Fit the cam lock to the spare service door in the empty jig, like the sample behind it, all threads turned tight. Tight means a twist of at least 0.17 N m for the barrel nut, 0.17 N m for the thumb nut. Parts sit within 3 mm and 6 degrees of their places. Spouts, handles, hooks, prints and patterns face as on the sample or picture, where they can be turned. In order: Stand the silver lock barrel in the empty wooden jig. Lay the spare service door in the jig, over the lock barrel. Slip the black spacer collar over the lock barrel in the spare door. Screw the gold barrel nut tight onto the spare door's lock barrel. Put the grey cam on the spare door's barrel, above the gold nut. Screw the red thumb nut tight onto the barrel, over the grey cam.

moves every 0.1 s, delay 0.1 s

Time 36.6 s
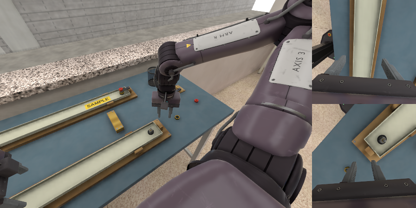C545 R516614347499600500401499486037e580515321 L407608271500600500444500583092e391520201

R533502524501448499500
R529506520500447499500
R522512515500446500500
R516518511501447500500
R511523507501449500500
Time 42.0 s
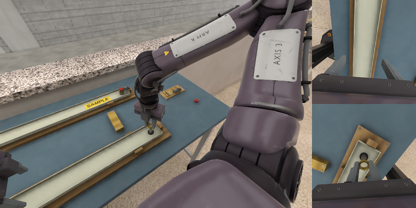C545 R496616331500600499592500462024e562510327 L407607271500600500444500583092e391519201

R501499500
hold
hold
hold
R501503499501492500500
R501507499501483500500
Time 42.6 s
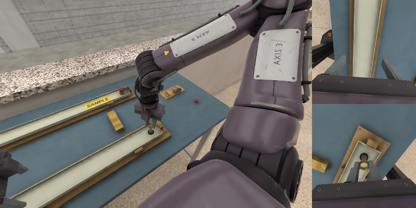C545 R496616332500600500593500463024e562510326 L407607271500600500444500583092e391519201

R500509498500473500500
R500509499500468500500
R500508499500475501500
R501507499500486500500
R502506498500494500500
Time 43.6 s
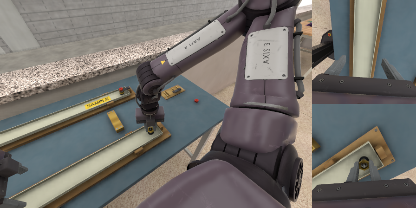C545 R496625331500600500599500511024e557510328 L407607271500600500444500583092e391520201

R501504498
R501504498
R500503499
hold
hold
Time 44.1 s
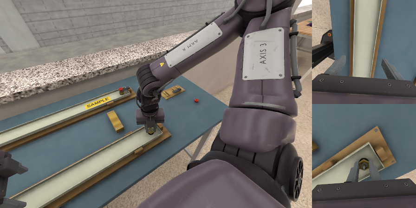C545 R496626332500600500599500511024e556511329 L407607271500600500444500583092e391520201

hold
R500504498
R499506498500503500500
R499507498500522500500
R499507498499542501500e501513508
R499507498499550501500e506516510
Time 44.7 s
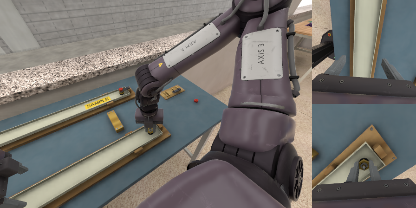C545 R496626332501600501598500479024e556513331 L407607272500600500444500583092e391520202

R499507498499552501500
R499507498500553501500
R499507498500553501500
R499507499500553501500
R498507499499553501500
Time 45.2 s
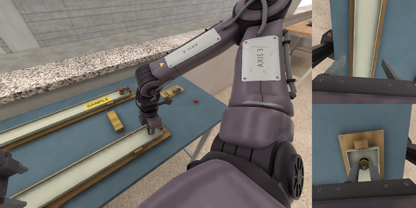C545 R496627332501600501537500407024e559517333 L407608272500600500444500583092e391520202

R498507499499552501500e502513507
R499507499500552501500e503514507
R499507499500553501500e502511505
R499507499500553501500e501511505
R499507499500553501500e500511505
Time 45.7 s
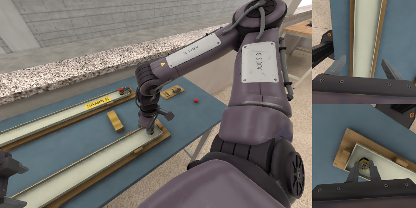C545 R496627332501600500443500418024e561522335 L407608272500600500444500583092e391520202

R499507499500553501500e500509504
R499507499500553501500e500510504
R499507500500552501500e500510504
R499507500500553501500e500510504
R499507500500553501500e500510504
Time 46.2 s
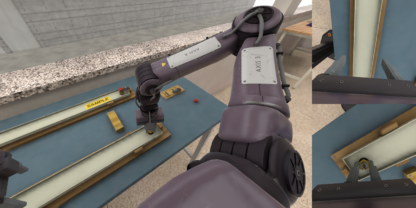C545 R496627332500600500400500492024e562525336 L407607272500600500444500583092e391520202

R499507500500553501500e499507503
R500507499500553501500e496498500
R500507499500552500500e496499501
R500507499500552500500e497505503
R500507499500553501500e500507503
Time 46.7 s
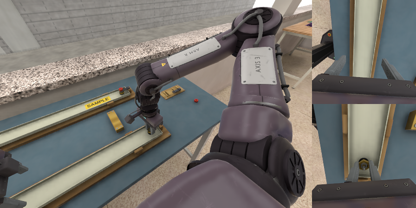C545 R496627332501600501446500584024e562526336 L407607272500600500444500583092e391520202

R500507499500553501500e497500501
R500507499499553501500e497500501
R500507499499553501500e498504502
R500507499500553500500e499508504
R500507498500552500500
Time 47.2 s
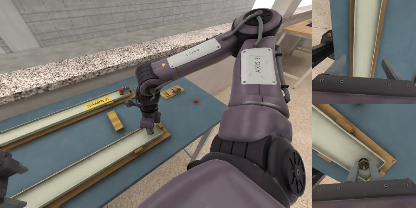C545 R496627332500600500532500595024e562526336 L407608272500600500444500583092e391520202

R500507498500552501500
R500507498499549501500
R500507498499531501500
R500507498500512501500
hold
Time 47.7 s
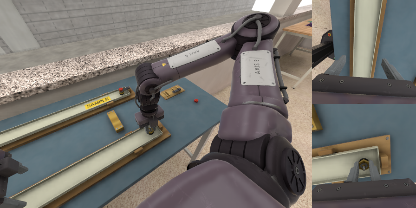C545 R496627332500600501588500547024e563528337 L407607271500600500444500583092e391520201

hold
R500503498499500500512
R500500498
hold
R500499498500496501500e497494498
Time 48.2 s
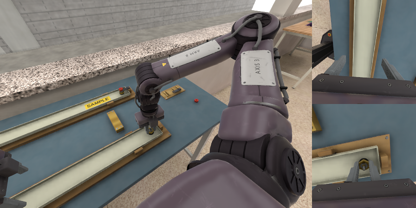C545 R496626331501600500588499547024e564528336 L407607271500600500444500583092e391519201

R500500498500477501500e495489497
R500500498500456500500
R500500499500447500500
R500499500500446500500
R501500499500445500500e496495499
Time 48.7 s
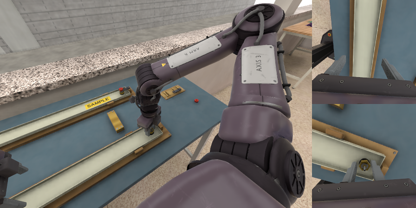C545 R496627331500600500533500595036e562523334 L407607271500600500444500583092e391520201

R500500499500444501500
R501500499500445501500
R501499499500445500500e495495499
R500499499501445500500e495498500
R500500499501445500500
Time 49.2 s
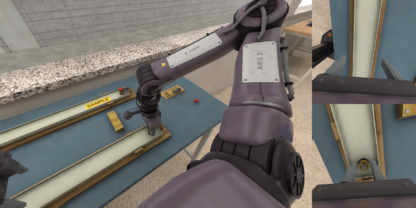C545 R496627331500600500434500575036e561521334 L407607271500600500444500583092e391520201

R501500499500445500500
R501499499500445500500
R500499499500445500500
R500499499500445500500e494494498
R500499499500445500500
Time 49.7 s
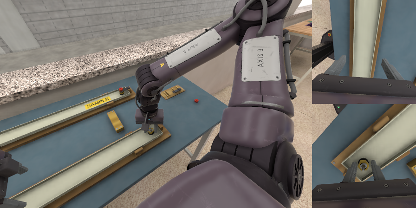C545 R496627331500600500402500481036e559516332 L407607271500600500444500583092e391520201

R501500499500445500500
R501500499500445501500e497497499
R500499499500445501500e501504502
R501499499500445500500e501505503
R501500499500445500500
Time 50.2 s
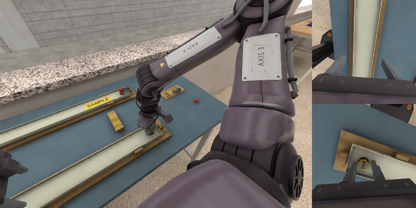C545 R496627331500600500467500406036e558515331 L407607271500600500444500583092e391520201

R500500499500445500500e498500501
R500499499500444500500e500504503
R501499499500445500500
R501500499500447500500e498499501
R501500499500456500500e500504503
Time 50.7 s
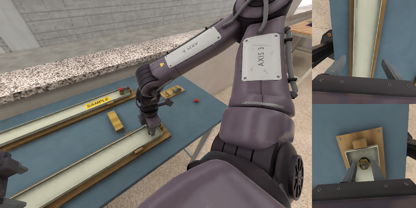C545 R496627331500600500564500423036e558515331 L407607271500600500444500583092e391519201

R500499499500468500500
R500499499500482500500
hold
hold
R501499499500500500464
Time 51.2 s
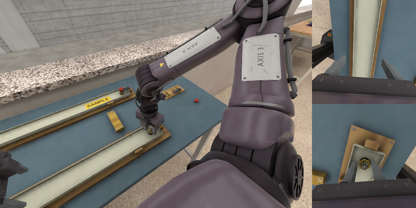C545 R496627331500600500585500447036e558515331 L407607271500600500444500583092e391520201

hold
hold
hold
hold
hold
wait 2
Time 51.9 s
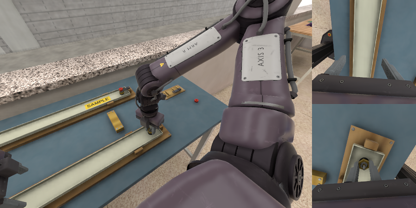C545 R496627331500600500585499447024e558515331 L407607271500600500444500583092e391520201

R500500499
R500503499
R500506499500504501500
R500507499500523501500
R500507500500543500500
R500507499499552500500
R500507499500553500500e504514508
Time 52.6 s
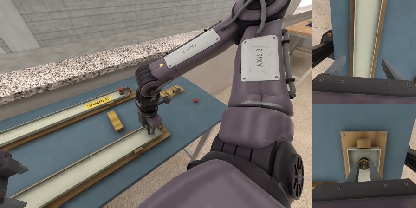C545 R496627332500600500555500416024e558516333 L407608272500600500444500583092e391520202

R501507499500553501500
R501507499500554501500
R501507499500554500500
R501507498499554500500
R500507498499554501500
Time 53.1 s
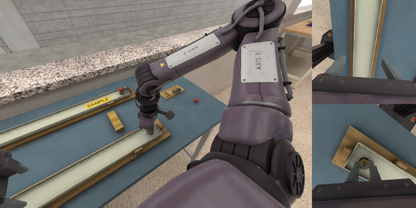C545 R496627332501600500459501409024e560521335 L407608272500600500444500583092e391520202

R500507498500554501500e501512505
R500507498500554500500e501513506
R500507498499554500500
R500507498499553501500
R500507497500553501500
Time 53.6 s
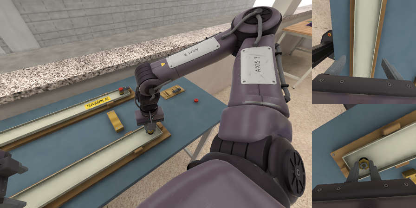C545 R496627332500600500400500496024e562526336 L407607271500600500444500583092e391520201

R499507497500554501500
R499507497499554500500e496500502
R499507498499554501500
R499507498500554501500
R499507498500554501500
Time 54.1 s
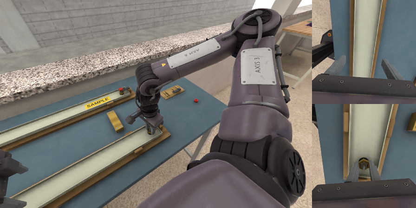C545 R496627332500600501443500582024e562526336 L407607272500600500444500583092e391520202

R498507498499553501500e495499501
R498507498499553501500e495499501
R498507498500554500500e498505503
R498507499500554501500
R498507499500554501500
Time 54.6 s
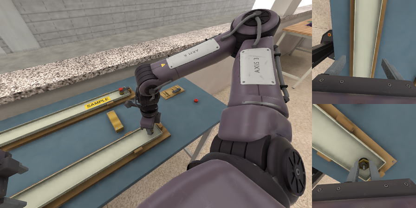C545 R496627332501600500539499592024e562527337 L407607272500600500444500583092e391520202

R498507499500554501500
R498507499500550501500e497502502
R499507499500531501500e497498500
R499507499500511501500e497499500
hold
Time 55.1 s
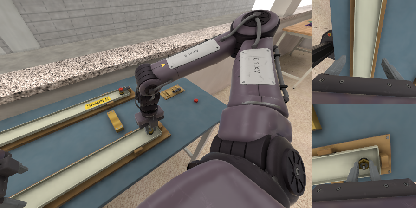C545 R496627332501600500588499547024e562526337 L407607272500600500444500583092e391520202

hold
R499503499500501501512
R499500499
hold
R499500499500496501500
R501499498500476500500
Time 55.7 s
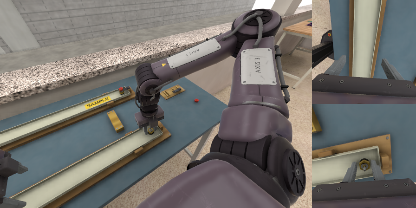C545 R496627331500600500588500547036e563526336 L407607271500600500444500583092e391519201

R501498498500456500500
R501499498500447500500
R501500499500445500500
R500500500500445500500e496496500
R500499500500445500500
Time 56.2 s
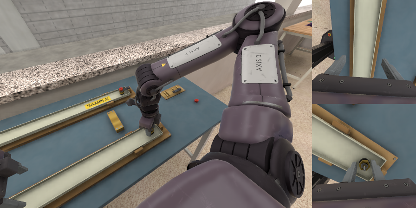C545 R496627332500600500512500599036e562523335 L407607271500600500444500583092e391519201

R500500499500445500500
R501500498500445500500
R501499498500445500500
R500499499500445500500
R500500499500445500500
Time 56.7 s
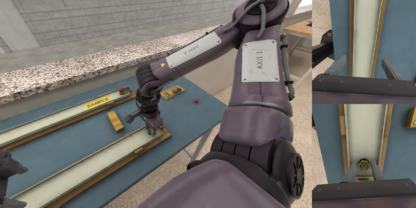C545 R496627331500600500420500560036e560518333 L407607271500600500444500583092e391520201

R501499500500445500500e496494498
R501499499500445501500
R501500499500445501500
R501500499500445500500e493494498
R500499499500445500500e497501501
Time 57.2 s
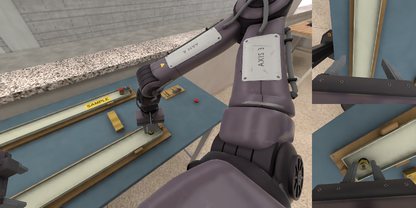C545 R496627331500600500404500471036e558515331 L407607271500600500444500583092e391520201

R500499499500444500500
R501500499500445500500e496499500
R500499499500445500500e500504503
R500499499500445501500
R501500499500445501500e497498499
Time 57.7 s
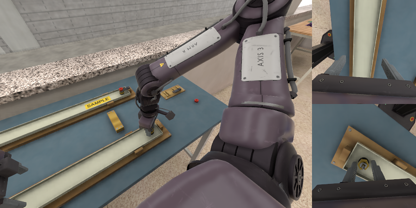C545 R496627331500600500477500403036e558515331 L407607271500600500444500583092e391519201

R501500499501445500500e499502502
R500499499501445500500
R501499499500447500500e495497499
R501499499500456500500e500504503
R500499499500467500500
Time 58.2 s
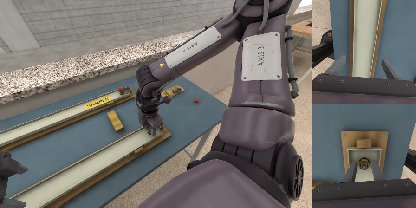C545 R496627331500600500575500434036e559515331 L407607271500600500444500583092e392520201

R501500499500482500500
Re499502501
hold
R500499499500501500464
hold
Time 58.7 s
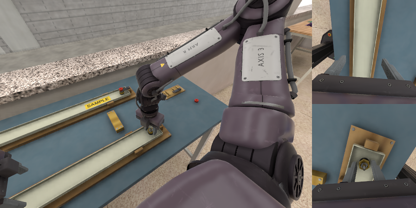C545 R496627331500600500585500447036e559516331 L407607271500600500444500583092e391519201

R501499499500500500500
hold
hold
hold
R500500499
R500503499
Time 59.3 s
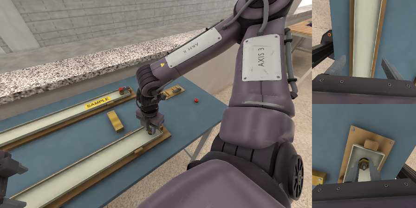C545 R496627331500600500585500447024e559516331 L407607271500600500444500583092e391520201

R500506499500504500500
R500507499500522500500
R500507499500542500500
R500507499499552500500
R500507499499554501500e503514507
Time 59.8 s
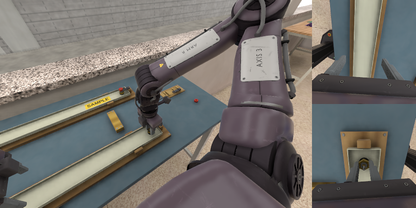C545 R496627332501600501555500416024e558517333 L407608272500600500444500583092e391520202

R500507499500554501500e504515507
R500507499500554501500e502513506
R500507499500553501500e501511505
R500507498500554500500e501510506
R500507498499554500500
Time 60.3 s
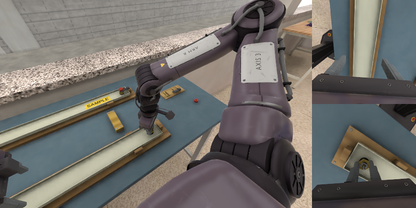C545 R496627332501600501450501414024e560522335 L407607272500600500444500583092e391520202

R500507498499553501500
R500507498500553501500
R500507498500554501500
R500507498500554501500e500511504
R500507498499554500500e500512505
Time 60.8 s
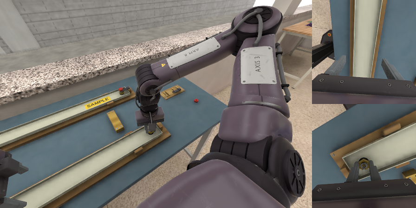C545 R496627332500600501400500496024e562526336 L407608271500600500444500583092e391520202

R499507498499554501500e497504502
R499507498500554501500e496499501
R499507498500553500500
R499507498500553500500
R499507498500554501500e498503501
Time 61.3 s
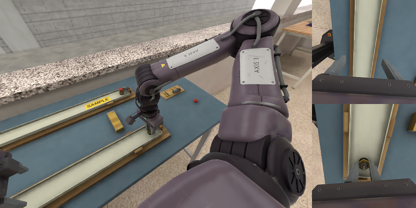C545 R496628332501600501443500582024e562527337 L407608272500600500444500583092e391520202

R499507498500554501500e498501501
R499507498500554501500e497503502
R498507498500554501500
R498507499499554501500
R498507499499553501500e498501501
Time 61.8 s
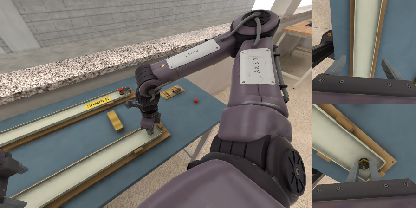C545 R496628332501600500539499592024e562527337 L407608272500600500444500583092e391520202

R498507499500554501500e497501501
R499507499500550501500e498503501
R499507499500531501500e499505502
R499507499500512501500
hold
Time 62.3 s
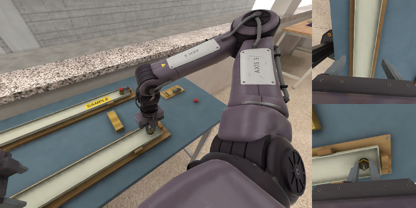C545 R496627332501600500588499547024e562527337 L407607272500600500444500583092e391520202

hold
R499503499500500501512
R499500499
hold
R499500499500496501500
R499500499500477501500
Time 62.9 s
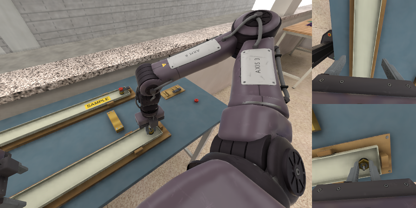C545 R496627331500600500588500547030e563527336 L407607271500600500444500583092e391519201

R500499499500456500500
R500499499501446500500
R501499499501445500500
R501499498500445500500e496495499
R501500499500445500500
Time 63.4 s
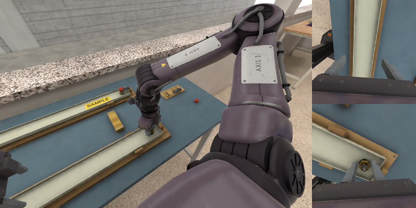C545 R496627331500600500522500598036e562523335 L407607271500600500444500583092e391519201

R500500499500445500500
R500499499500445500500
R501499499500445500500
R501500499500445500500e496495499
R500500499500445500500
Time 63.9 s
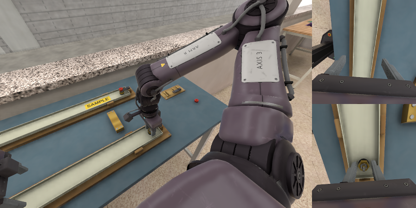C545 R496627331500600500434500575036e560519333 L407607271500600500444500583092e391519201

R500500499500445500500
R501499499500445500500
R501499499500445500500
R500499499500445501500
R500500499500445501500e500503501
